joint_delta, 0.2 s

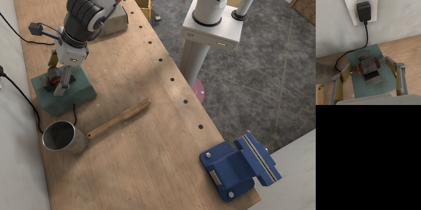R joints 26 48 63 152 -35 38, 712 -427 114, 41 -50 -76, -74 -67 4, 114. Camera 914 -1 608, -42 -10 -90, -34 94 5

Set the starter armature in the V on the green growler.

R500501502496503504530
